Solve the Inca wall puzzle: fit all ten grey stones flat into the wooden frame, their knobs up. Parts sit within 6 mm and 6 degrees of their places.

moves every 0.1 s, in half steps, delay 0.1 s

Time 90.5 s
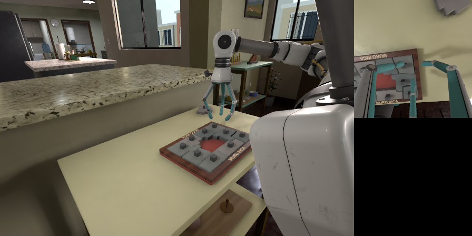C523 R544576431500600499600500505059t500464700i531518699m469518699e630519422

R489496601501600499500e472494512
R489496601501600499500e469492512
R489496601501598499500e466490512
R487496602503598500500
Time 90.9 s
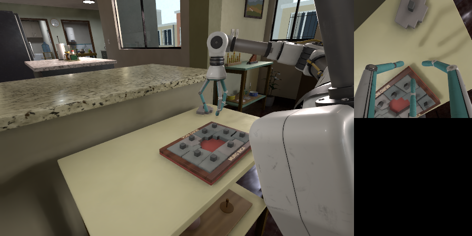C523 R542576447500600499587499451059t500464700i531518699m469518699e626519424

R489498601503598500500
R487498602503600500500
R489498601503600500500
R489496601503600500500
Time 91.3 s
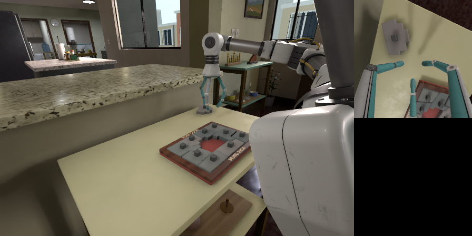C523 R540576464500600499549499413059t500464700i531518699m469518699e619517426

R489496598501596499500
R489498592501590499500
R491504575501576499500
R494510558503560500500
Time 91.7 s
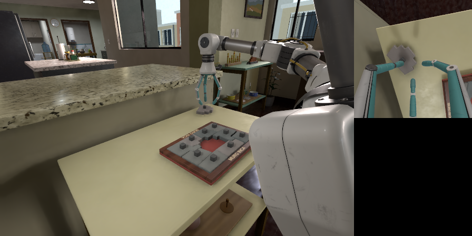C523 R538576481500600498496498400059t500464700i531518699m469518699e609517428

R496516535503538500500
R499520518503520500500
R499518504e492506503
R499512499
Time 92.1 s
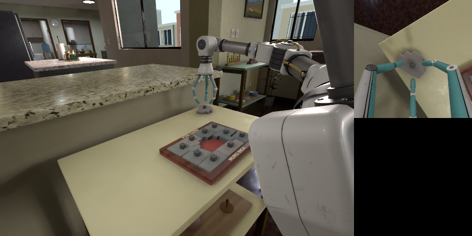C523 R537578489500600499469499405059t500464700i531518699m469518699e604517430

hold
hold
hold
hold
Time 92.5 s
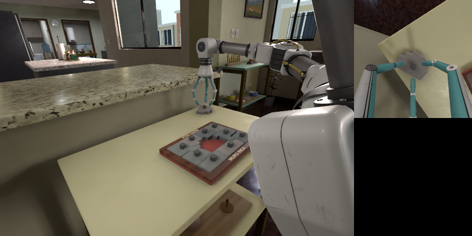C523 R537580489500600500469500405059t500464700i531518699m469518699e604517430

R500508497t500506500i496498500m505497500
R500518497t500512500i491495500m509495500
R503524497t500513500i490494500m510494500
R503524497t500513500i490494500m510494500
R503516497t500513500i490494500m510494500
